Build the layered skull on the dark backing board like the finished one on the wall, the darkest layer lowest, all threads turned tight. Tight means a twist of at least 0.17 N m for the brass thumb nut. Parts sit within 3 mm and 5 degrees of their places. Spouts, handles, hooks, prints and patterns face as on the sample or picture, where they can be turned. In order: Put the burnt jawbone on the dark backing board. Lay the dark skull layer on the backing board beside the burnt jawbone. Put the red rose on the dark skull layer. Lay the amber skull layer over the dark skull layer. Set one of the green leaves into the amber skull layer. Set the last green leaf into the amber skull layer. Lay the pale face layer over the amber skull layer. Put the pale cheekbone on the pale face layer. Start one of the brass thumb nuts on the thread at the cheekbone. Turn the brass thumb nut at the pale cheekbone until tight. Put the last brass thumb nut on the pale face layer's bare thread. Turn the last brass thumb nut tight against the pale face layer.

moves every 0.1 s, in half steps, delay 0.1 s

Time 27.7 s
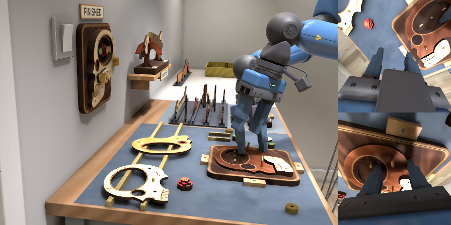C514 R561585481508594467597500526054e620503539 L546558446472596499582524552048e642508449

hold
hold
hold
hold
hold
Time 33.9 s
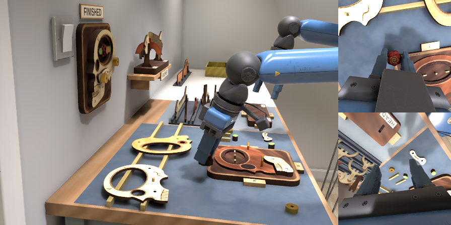C514 R584559551474597498569517429062e679503557 L525577453470594516548501588032e620508448

L564500571502510500500
L562500570502510500500
L556502563500508500500
L547506552500508500500
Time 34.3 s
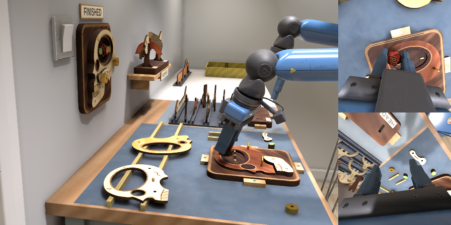C514 R584559551474597498569517429062e679503557 L539577468471594519554500584032e633509448

L531510536
L519514520502502500500
L508510508
hold
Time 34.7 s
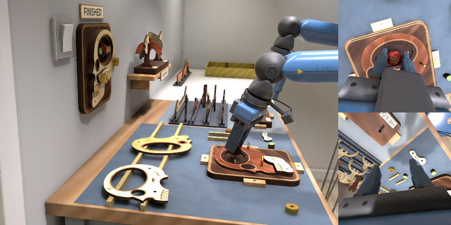C514 R584559551474597498569517429062e679503557 L546580475472594520557500582032e639508447

hold
hold
L500502500500502500500
L500506500
L498510500
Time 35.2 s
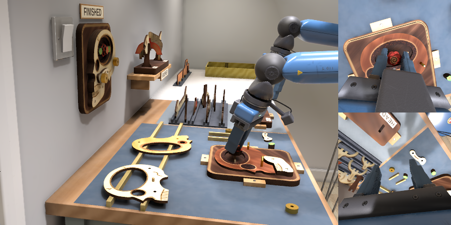C514 R584559551474597498569517429062e679503557 L546580475472594520557500582032e639508447

L498512500
L500512500
L500512500
hold
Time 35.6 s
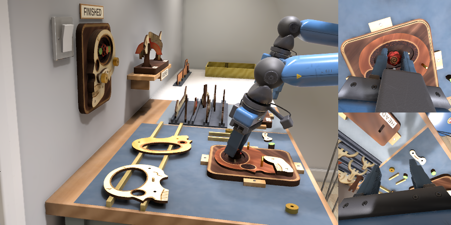C514 R584559551474597498569517429062e679503557 L546583475472594520558500582032e638508447

L502502500
hold
hold
L500502500500500498510
L500502500500500498508
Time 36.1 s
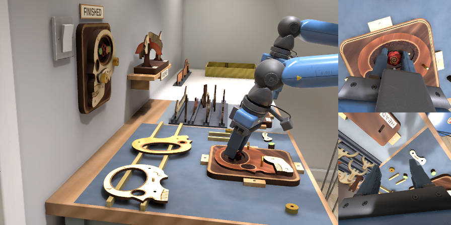C514 R584559551474597498569517429062e679503557 L546583475472594520558500582032e637508447

hold
hold
hold
hold
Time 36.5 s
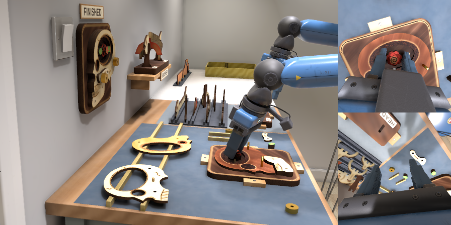C514 R584559551474597498569517429062e679503557 L546584475472594520558499582040e637508447

hold
hold
L501482498500498500500
L495464495500494500500
L468462495500484498500
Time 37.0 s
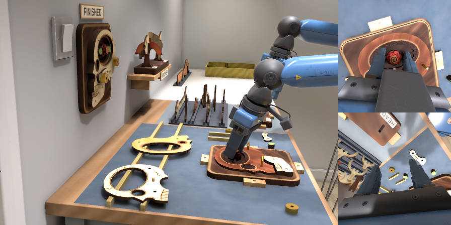C514 R584559551474597498569517429062e679503557 L546582475472594520557499582040e638508447

L438466500497474497500
L421478504497470497500
L414490508499468496500
L414496508500468498500
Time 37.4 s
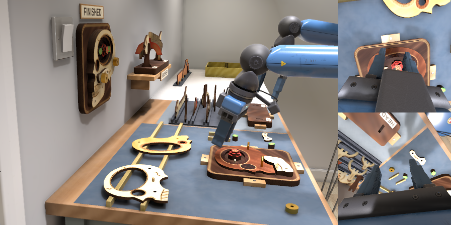C514 R584559551474596498569517429062e679503557 L534575475471595514542500591040e628509449

L414496508500468498500
L416496508500466500500
L416496508498468500500
L422500508498472500500
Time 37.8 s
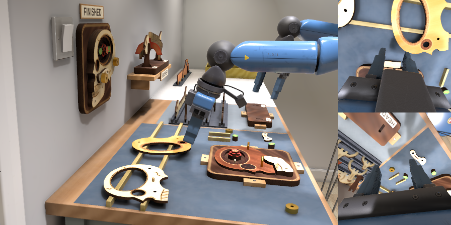C514 R583559551474597498569517429062e679503557 L515575477470595506518499598040e609506454

L434504507500476500500
L454508505500482502500
L471510501499490502500
L487506499
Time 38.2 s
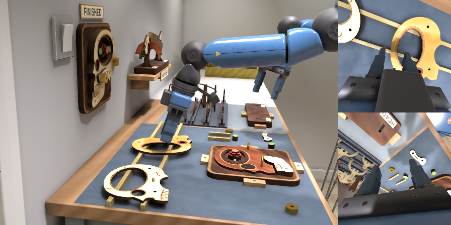C514 R583559551474597498569517429062e679503557 L500576479469595500499500600040e593501458

L498500500
hold
L502500500
L500502500500500500495
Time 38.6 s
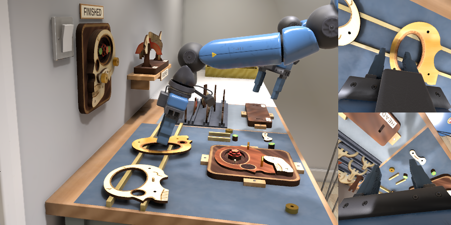C514 R584559551474597498569517429062e679503557 L498577479469595499498500600040e591500459

L496512499
L494524499
L492528500
L492528500
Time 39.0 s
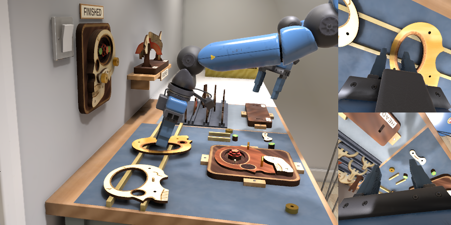C514 R584559551474597498569517429062e679503557 L497581479469595499498500600035e588498460

L494522499
L494516499
hold
hold
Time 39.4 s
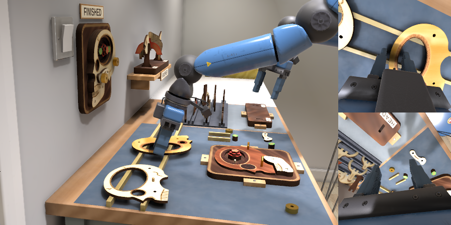C514 R584559551474597498569517429062e679503557 L496585478469595499498500600035e585496460

hold
hold
L500500500500500500481
hold
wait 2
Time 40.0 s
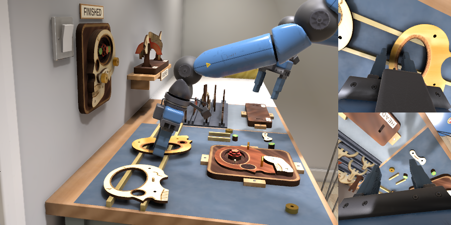C514 R584559551474597498569517429062e679503557 L496585478469595499498500600035e584496461

hold
hold
hold
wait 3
L508486500500508498505
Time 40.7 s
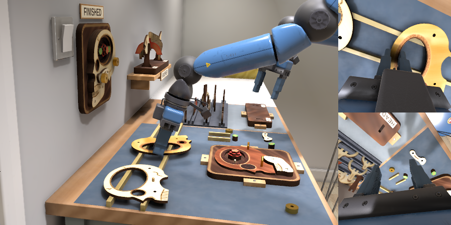C514 R584559551474597498569517429062e679503557 L496585478469595499498500600019e584496461

L515474501499518496500
L521476501497526495500
L527482502496532493500
L529486501496536493500
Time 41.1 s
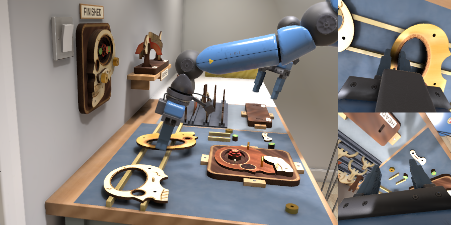C514 R584559551474597498569517429062e679503557 L499581479472596502513502599019e590499459

L529490501499536494500
L529492501499536494500
L527492500497536495500
L527492502499536494500
